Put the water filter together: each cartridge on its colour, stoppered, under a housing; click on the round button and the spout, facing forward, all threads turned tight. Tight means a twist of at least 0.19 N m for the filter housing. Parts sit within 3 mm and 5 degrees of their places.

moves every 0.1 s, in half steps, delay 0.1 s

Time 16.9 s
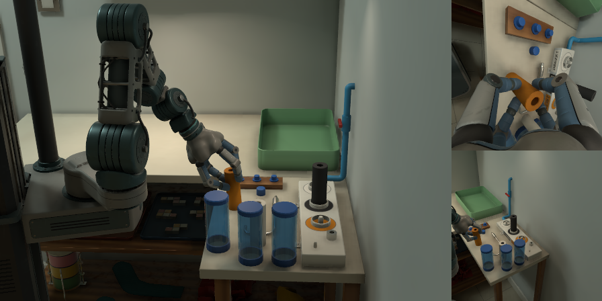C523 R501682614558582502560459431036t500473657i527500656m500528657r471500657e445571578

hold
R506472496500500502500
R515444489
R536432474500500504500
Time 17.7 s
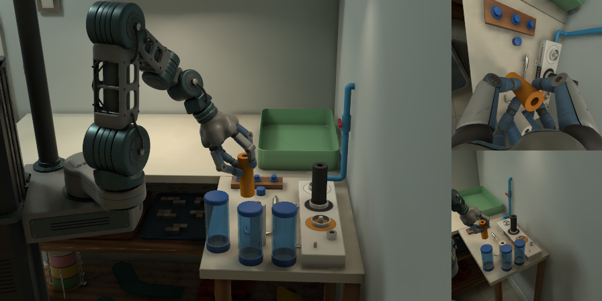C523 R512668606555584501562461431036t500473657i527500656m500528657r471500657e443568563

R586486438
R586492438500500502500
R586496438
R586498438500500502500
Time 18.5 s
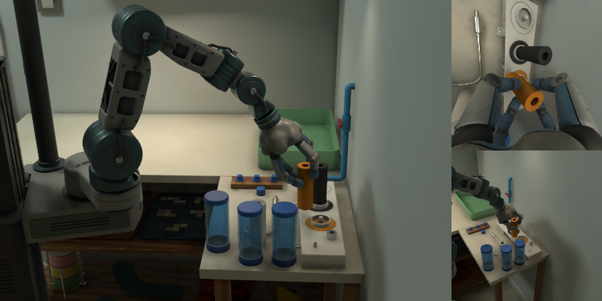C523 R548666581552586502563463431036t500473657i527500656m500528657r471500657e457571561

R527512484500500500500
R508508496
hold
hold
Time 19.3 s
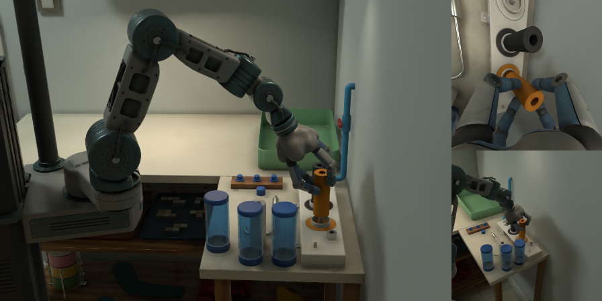C523 R555667575551586501563463431036t500473657i527500656m500528657r471500657e462573561

R502510504m499483493
R500510502498500502500m499483493r518499492
R498510502m498483493
R500512500m498483493
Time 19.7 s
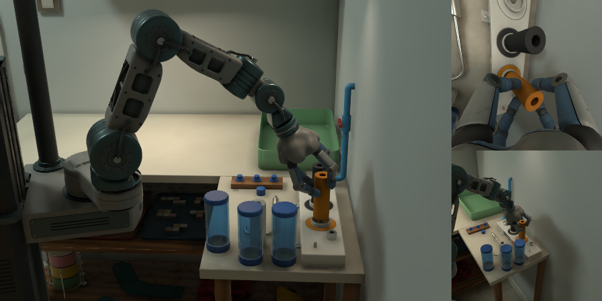C523 R555669576550587500563464432036t500473657i527500656m500528657r471500657e464573562

R500512500m498483493
R500510500m498483493
R498510500i486499494m498483493r518499492
R500512500i486499494m498483493r518499492
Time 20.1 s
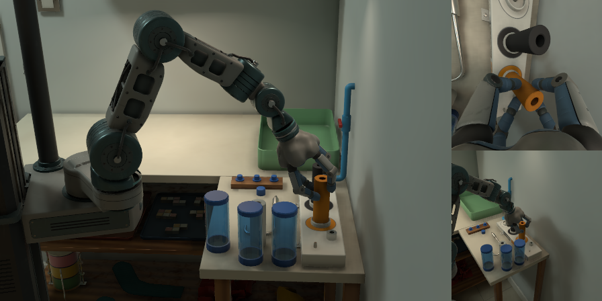C523 R555672576550587500563464432036t500473657i527500656m500528657r471500657e465574562

R500512500i486499494m498483493r518499492
R500510500i486499494m498483493r518499492
R500510500i486499494m498483493r518499492
R498512500m498483493r518499492
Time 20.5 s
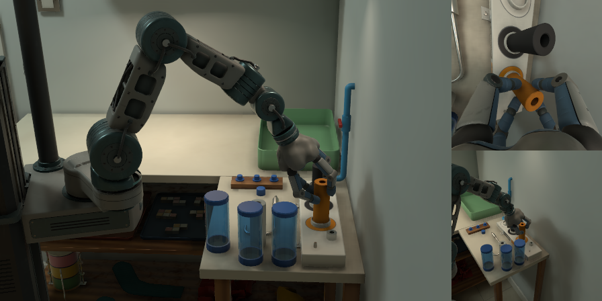C523 R555674576550586500563463432036t500473657i527500656m500528657r472500657e466575562

R500500500i486499494m498483493r518499492
Rt500511496i486499494m498483493r518499492
Ri486499494m498483493r517499492
Ri486499494m498483493r517499492
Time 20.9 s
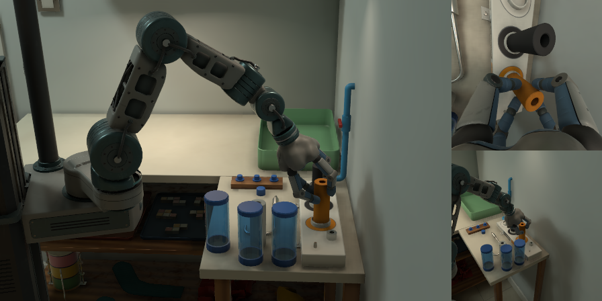C523 R555674576550587500563464432036t500473657i527500656m500528657r472500657e467575562

Ri486499494m498483493r517499492
Ri486499494m498483493r518499492
Rt500510496i487499495m498485494r516499493
Rt500505498i494500498m499493497r507500497
R500502500t500499500i501500500m500501500r499500500
Rt500497500i503500500m500503500r497500500
Rt500496500i504500500m500504500r496500500
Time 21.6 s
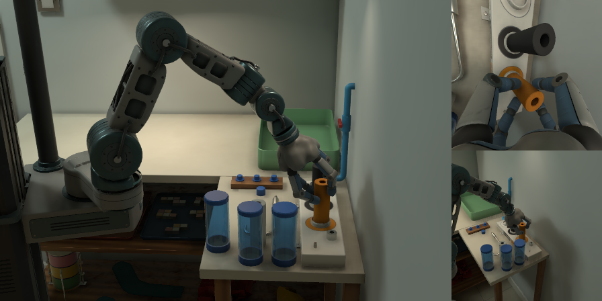C523 R555674576550586500563464432039t500472657i529500657m500530657r470500657e467575562

R500502500t500487500i512500500m500512500r488500500
Rr490500500
Rm500507500
Ri503500501r497500501
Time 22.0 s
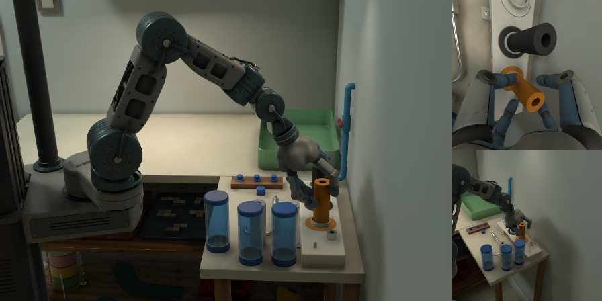C523 R555674576550587500563464432061t500460657i539500657m500540657r460500657e467575562

R500494500
R496474500i501500501
R488452499500500502500i499500500m500499500r502500500
R463446492501504508500t500504499i493500498m500494499r507500498
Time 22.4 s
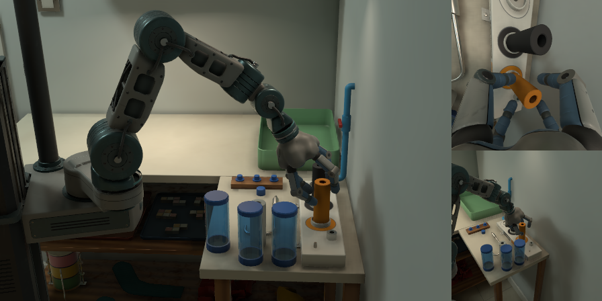C523 R555671576550587500563464432063t500459657i541500658m500541657r458500658e465574562

R437452486503508514500t500503501i498500500m500498501r502500500
R419470481503510518500t500503500i494500499m500495499r506500499
R409486480501510518500t500501501i500500501m500500501r500500501
R407498480501508518500t500503499i495500499m500494499r506500499
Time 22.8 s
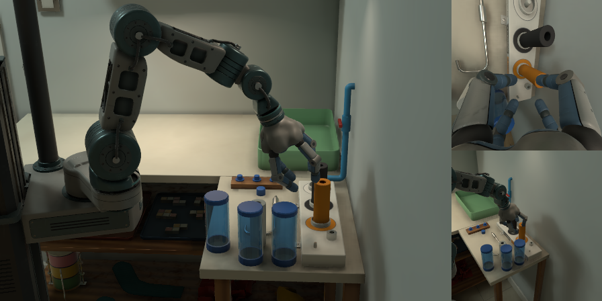C523 R541662573542591499563471428056t500462657i536500657m500537657r464500657e454570559

R406502478501508518500t500499500i501500500m500501500r500500501
R408506478501510518500t500504499i494500498m500494498r506500498
R419510483501510518500t500499500i501500500m500501500r499500500
R445514489501508514500t500503499i495500499m500495499r505500498
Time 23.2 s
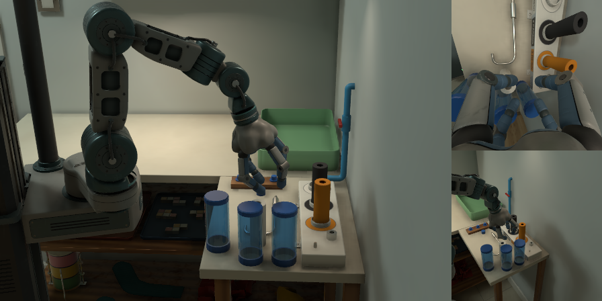C523 R522663568531595498561478424051t500464657i533500656m500534656r467500657e441568554

R472516494501504510500t500507498i490500497m500489497r510500497
R488512497t500510497i485500495m500485495r515500495
Rt500497502i506500502m500506502r494500502
hold
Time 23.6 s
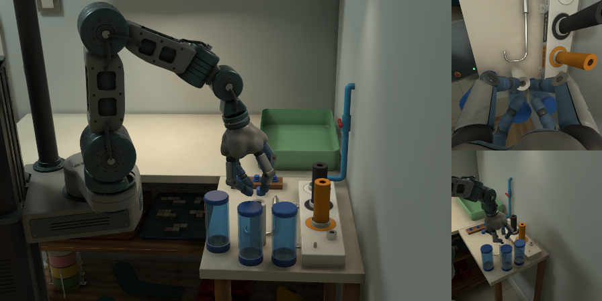C523 R516665567526597497560482422033t500471654i523500653m500523653r477500653e438567553

hold
R502502502
R502518504500500504500t500498500i504500501m500504501r496500501
R504538504499500508500m500503500
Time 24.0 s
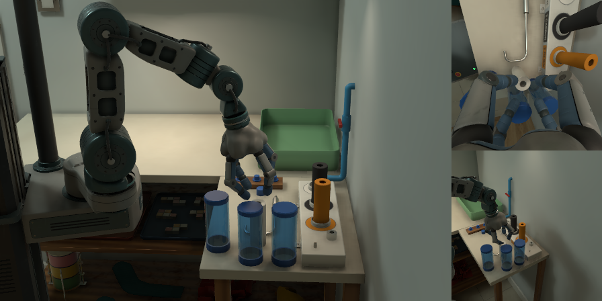C523 R516666567525597497560482422053t500464658i535500657m500536657r465500657e438567553

R502556502i502500500m500502500
R502564502500500502500
R498550500r499500500
R498530500
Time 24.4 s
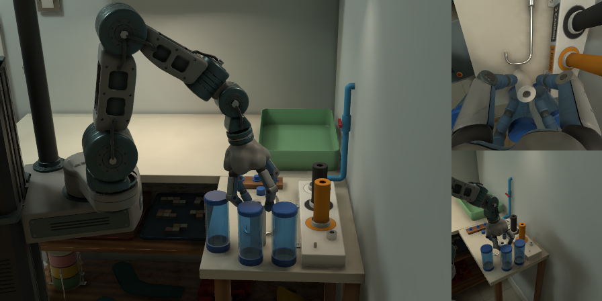C523 R516678568522598497560484422056t500462658i538500657m500538657r463500658e447568556

R500512500
hold
hold
Rt500506500i494500500m500494500r507500500
Rt500512500i488500500m500488500r513500500
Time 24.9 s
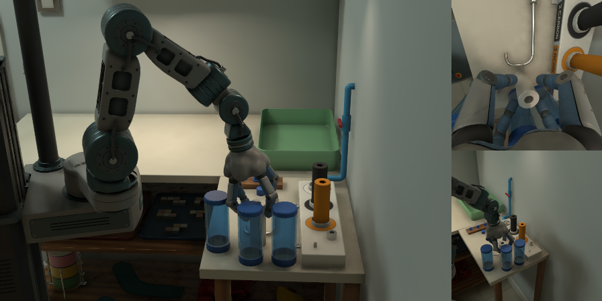C523 R516680568522598497560484422056t500462658i538500657m500538657r462500658e450569557

Rt500512500i488500500m500488500r513500500
Rt500502499i497500499m500497499r504500499
Rt500505498i492500497m500492497r509500497
Rt500510496i485500494m500485494r515500493
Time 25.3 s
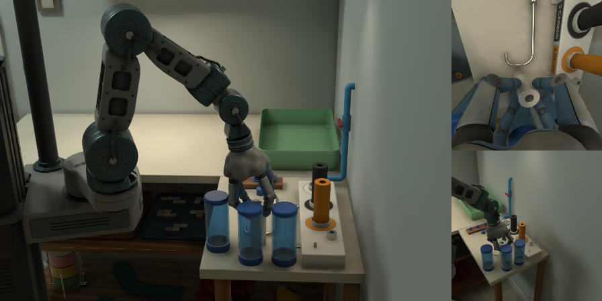C523 R516680568522598497560484422037t500473658i528500658m500528658r473500658e449569557

Rt500512495i482500492m500482492r519500491
hold
hold
R500470504
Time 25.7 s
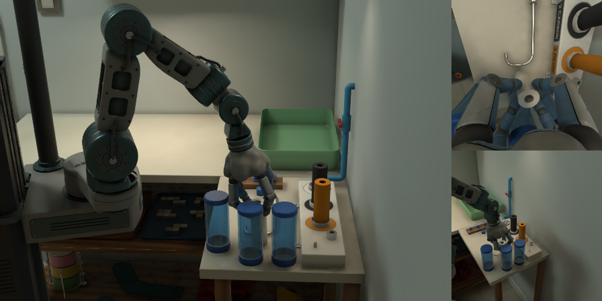C523 R516680568522598497560484422032t500475656i526500656m500526656r474500657e449569557

R503442510
R510428531500498500500
R519432555500496502500
R529450578500494502500
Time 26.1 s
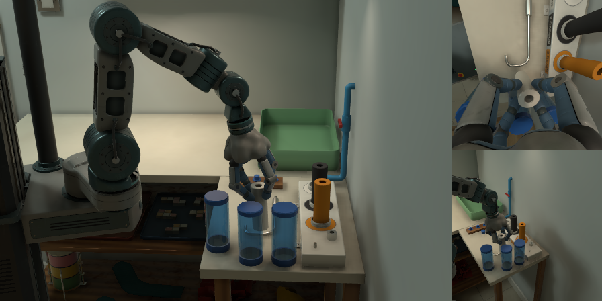C523 R518669572522597498561484422032t500475656i526500656m500526656r474500657e445568556

R532470588500492502500
R538488594500490502500
R546496591502490502500
R555500585502490502500e565516546
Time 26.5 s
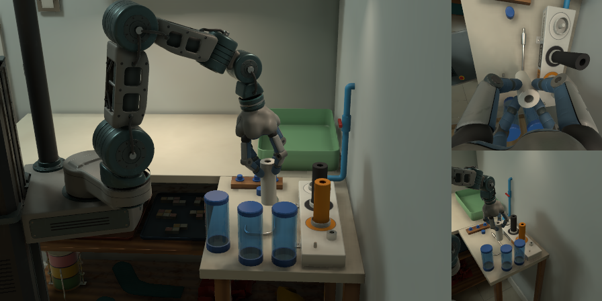C523 R525663591521598499566485426032t500475656i526500656m500526656r474500657e451568562

R567500576502490500500e567520546
R574502567500492500500e569522550
R580500565500494500500
R582502563502494500500
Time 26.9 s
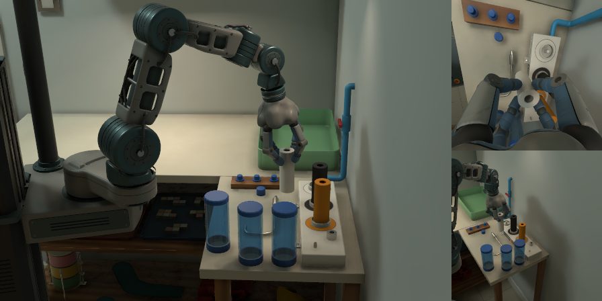C523 R539663606519598501570487430032t500475656i526500656m500526656r474500657e466572572

R582500561502494498500
R578502557502492498500
R570504554502490498500
R548508535502492498500
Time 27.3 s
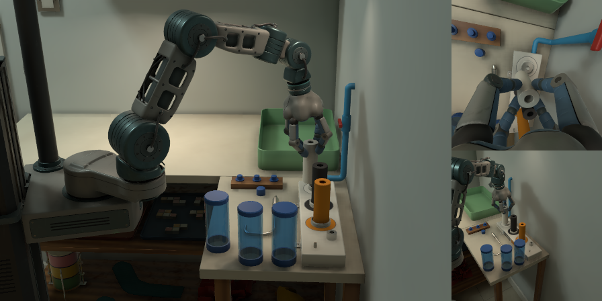C523 R556663619519598503574487434032t500475656i526500656m500526656r474500657e481578584

R525510516502494498500
hold
hold
R500500500500500500500
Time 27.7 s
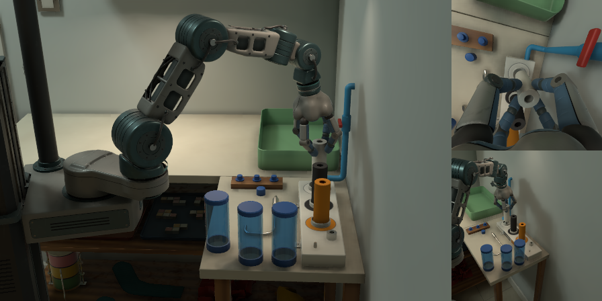C523 R561665622519598504576488437032t500475656i526500656m500526656r474500657e487581588

hold
hold
R498502500
R496506500
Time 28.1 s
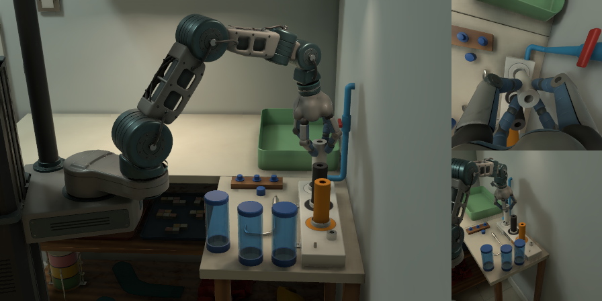C523 R561665623519598504576488437032t500475656i526500656m500526656r474500657e487581588

R496508500498500502500
R496510500
R498512500
R500512500
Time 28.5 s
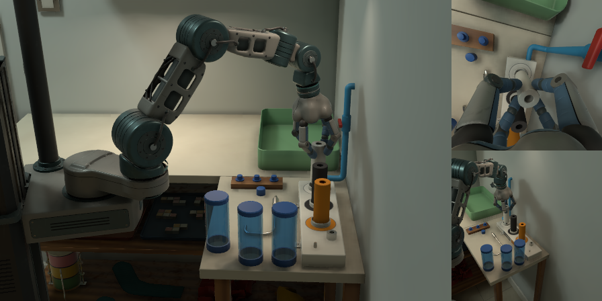C523 R560667623518598503576488437032t500475656i526500656m500526656r474500657e487582588

R500512500
R500512500
R500512500
R500510500
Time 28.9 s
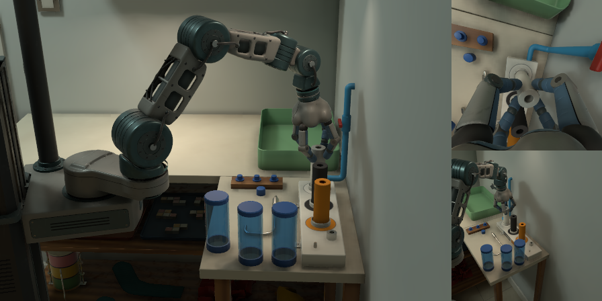C523 R560670623518598503576488437032t500475656i526500656m500526656r474500657e488582589

R500510500
R500510500
R500512500
R500512500
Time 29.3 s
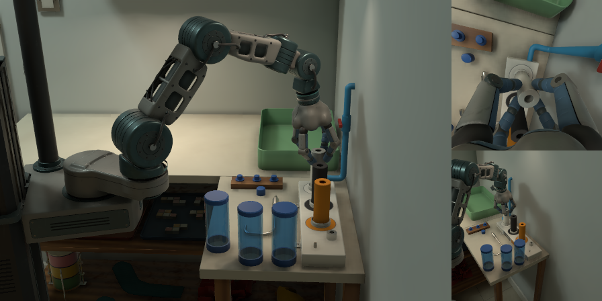C523 R560672623518598503576488437032t500475656i526500656m500526656r474500657e488583589

R500500500
hold
hold
hold
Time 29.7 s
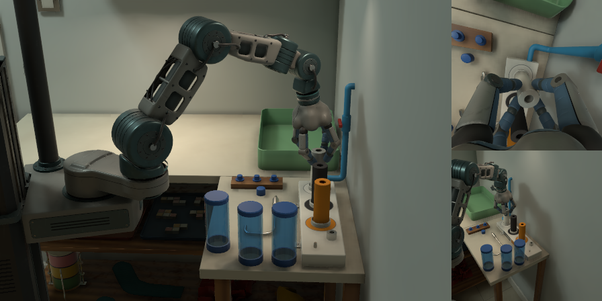C523 R560672623518598503576488437032t500475656i526500656m500526656r475500657e488583589

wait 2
Rt500509496i484501493r516501493
R500502500t500505498i492500497m500492497r508500497
Rt500499500i501500500m500501500r499500500
Rt500498500i502500500m500502500r498500500
Rt500496500i504500500m500504500r496500500
Rt500488500i512500500m500512500r487500500
Rt500487501i514500501m500513501r486500500
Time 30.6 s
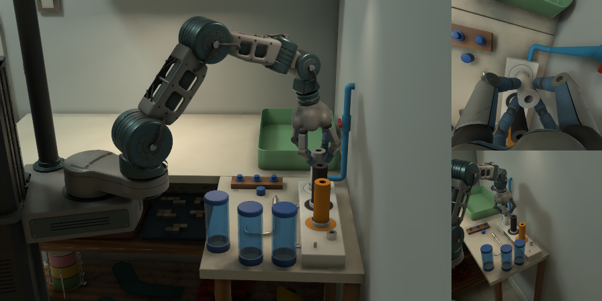C523 R560672623518598503576488437040t500471656i530500657m500530657r471500657e488583589

Ri509500501m500509501r490500500
R500500500
R500488500t500499500m500501500r499500500
R500460500500500502500
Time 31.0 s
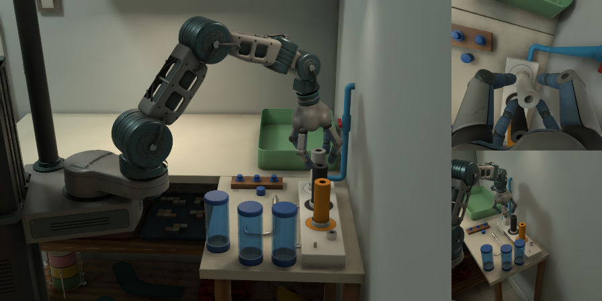C523 R560672623518598503576488437062t500459657i541500658m500540658r459500657e488583589

R492436506500500504500t500501500i497500500m500497500r502500500
R475426522498502506500t500505499i491500498m500491498r508500498
R454440541499502508500t500504500i495500500m500495500r505500500
R434474558499502510500t500504500
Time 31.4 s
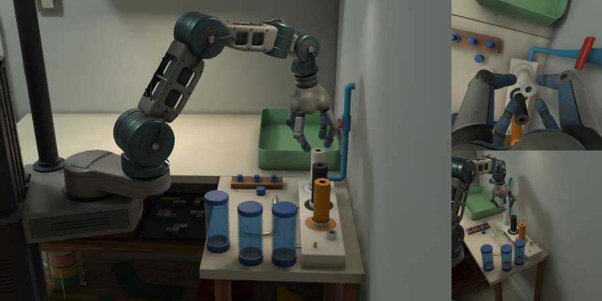C523 R557659625515599503576490436054t500462657i536500657m500536657r463500657e486580589

R422510565499500510500t500501500i497500500m500497500r502500500
R422536567497500510500t500502500i497500500m500497500r502500500
R432556560497502510500t500504500i495500500m500496500r504500500
R443578550499502512500m500496501
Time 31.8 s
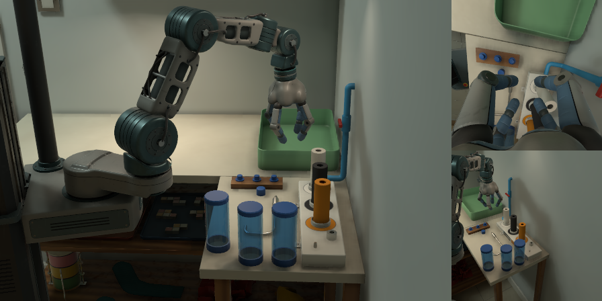C523 R541662639509600501576494436049t500465657i533500657m500533657r466500657e481578594

R458592535499502510500t500504500i496500500m500496500r503500500
R473596522501500510500t500504500i496500500m500495500r504500500e526532526
R487584513501500508500i496500500m500496500e527534522
R496562504t500504500m500497500r504500500e521526515
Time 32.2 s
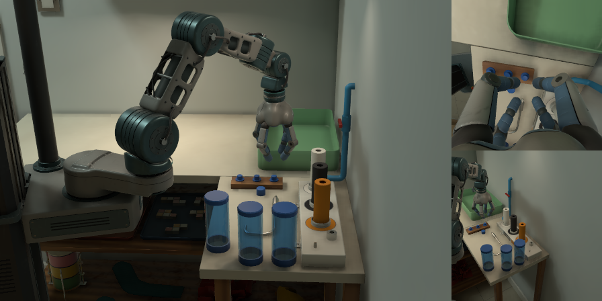C523 R533681646501600500576499435038t500470657i528500657m500528657r470500657e484582601

R500536500500500502500t500504500r504500500
Rt500500501i498500499m500498499r501500500
R500502500t500503499i492500497m500492497r506500498
Rt500501500i498500500m500498500r501500500
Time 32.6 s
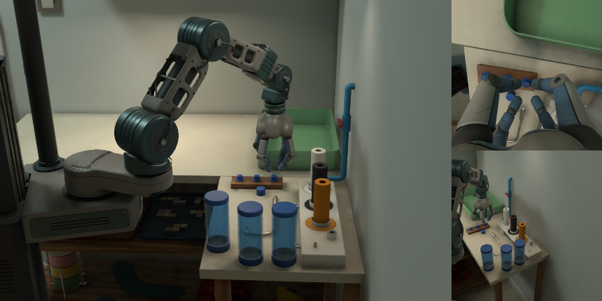C523 R533688646500600500576500435033t500473657i525500657m500525657r473500657e487586604

Rt500506497i493500497m500493497r508500497
R500504500t500499500i503500501m500503501r497500501
R500526498t500499501i504500502m500504502r498500502
R498550496502500500500m500505502r497500502
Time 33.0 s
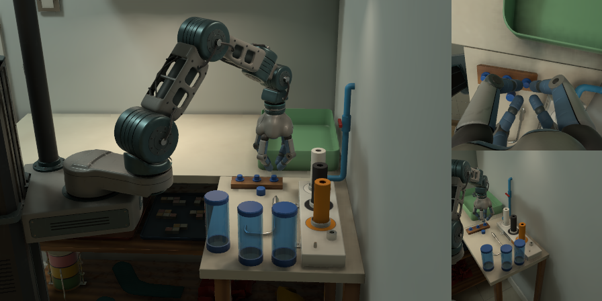C523 R533688646500600500576500435026t500476656i522500656m500521656r476500656e487586604

R498550498
R498534498
R498514500
hold
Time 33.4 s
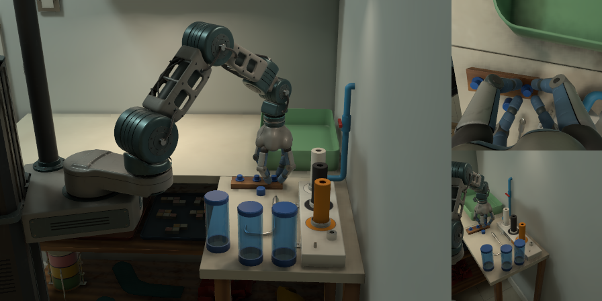C523 R532697646500600501576501435031t500475657i525500657m500525657r475500657e489589606

R500502500
Rt500504500i495500500m500496500r504500500
Rt500512500i488500500m500489500r512500500
Rt500512500i488500500m500489500
Rt500503500i497500500m500497500r503500500
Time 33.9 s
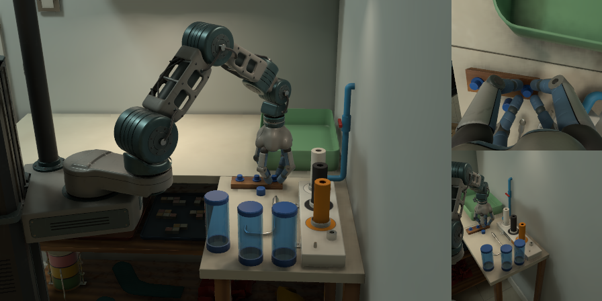C523 R532697646500600501576500435023t500479658i521500658m500521657r479500657e489589606

Rt500502497i494500496m500495496r505500496
Rt500502497i494500495m500494496r505500496
Rt500505498i491500496m500492497r508500497
Rt500505499m500492497r508500497
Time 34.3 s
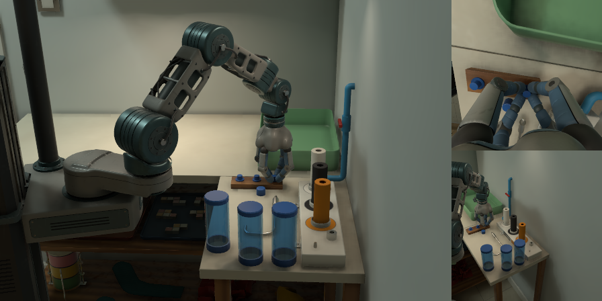C523 R532697646500600501576501435013t500484656i516500656m500516656r484500656e489589606

Rt500506498i491500496m500491496r509500496
Rt500506497i489500495m500490495r510500495
Rt500507497i488500495m500489495r511500495
Rt500508496i487500494m500488494r512500494
R500500500i486500493m500487493r513500493
hold
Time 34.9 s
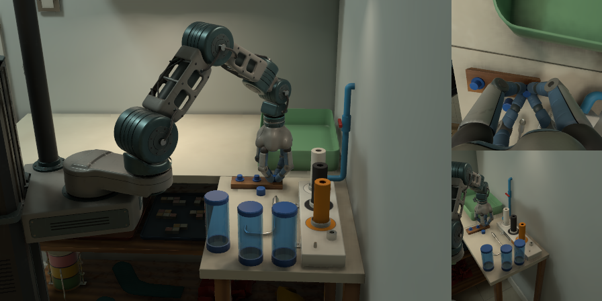C523 R532697646500600501576501435011t500485656i515500657m500515656r485500656e489589606

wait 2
Rt500505498i491500496m500491496r509500496
Rt500501499i498500499m500498499r502500499
Rt500498500i502500500m500502500r498500500
Rt500496500i504500500m500504500r496500500
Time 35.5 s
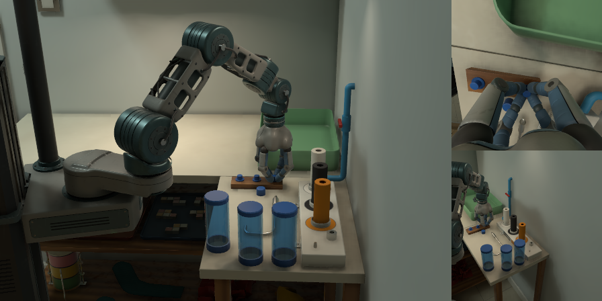C523 R532697646500600501576501435012t500485657i515500657m500516657r484500657e489589606

Rt500494500i507500500m500506500r494500500
Rt500494500i508500500m500506500r493500500
Rt500496501i505500500m500504501r496500501
hold
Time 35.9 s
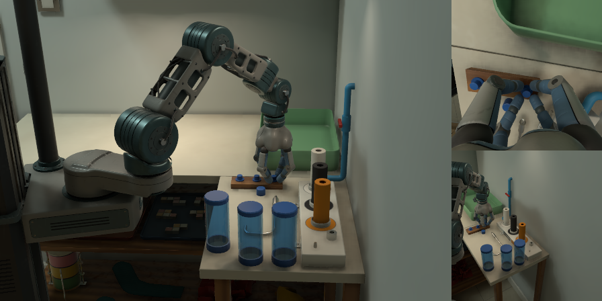C523 R532697646500600501576501435025t500478657i523500657m500522657r478500657e489589606

R500500500
R500504500
R500506500
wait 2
Rt500499500m500501500r499500500
Rt500508500i492500500m500492500r508500500
Rt500511500i489500500m500489500r512500500
Rt500508500i491500500m500491500r509500500
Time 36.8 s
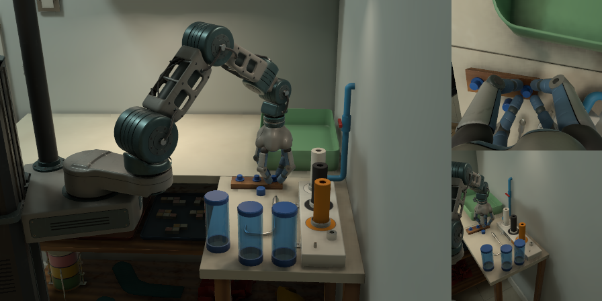C523 R532697646500600501576500435025t500478658i522500657m500522657r478500657e490589606

Rt500502498i496500497m500496497r505500497
R500508500t500502497i496500496m500495496r505500496
Rt500506497i491500496m500490496r509500496
Rt500507498r510500496
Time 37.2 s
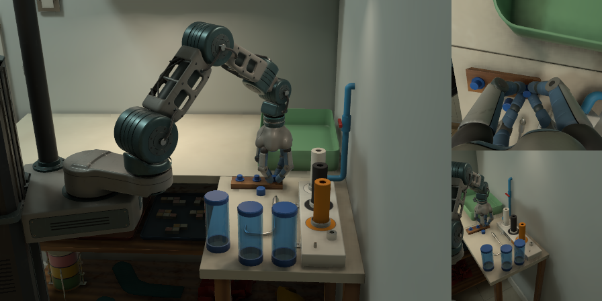C523 R532697646500600501576500435014t500484657i516500656m500517657r483500657e489589606

Ri491500497m500491496
Rt500507497i490500495m500490495r510500495
Rt500508497i489500495m500489495r511500495
R500490498t500509496i488500494m500488494r512500494
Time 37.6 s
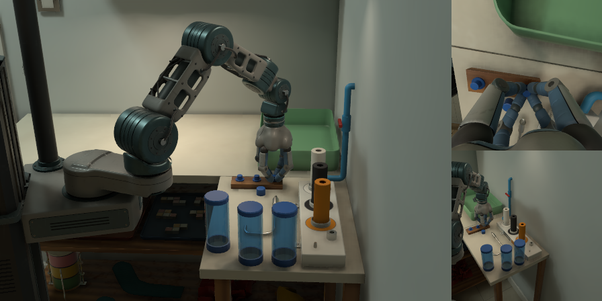C523 R532697646500600501576500435010t500485657i515500657m500515657r485500657e489589606

R500464498i486500493m500486493r513500493
R504430498500496500500t500510495i485500492m500485492r515500493
R508404494500490500500
R515394487500488500500
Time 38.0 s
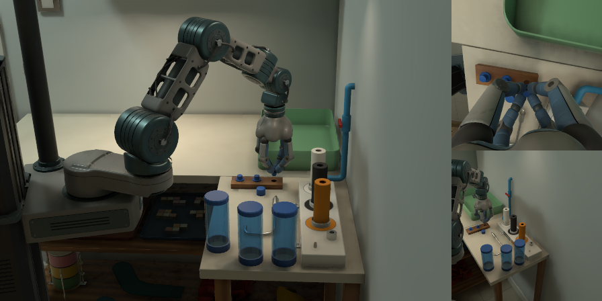C523 R533687645500600501577500437010t500486657i515500657m500515657r485500657e487586604

R525396480500488500500
R538404470500486500500
R552416459498484500500
R567436448498484502500
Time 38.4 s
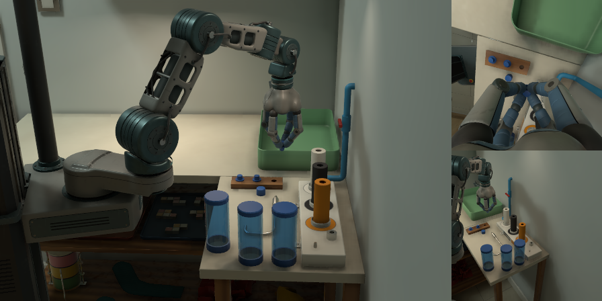C523 R539666640500600501583500445010t500486657i515500657m500515657r485500657e484580598

R576454439500484502500
R580474435500486500500
R576490435500490500500
R557504454500492500500
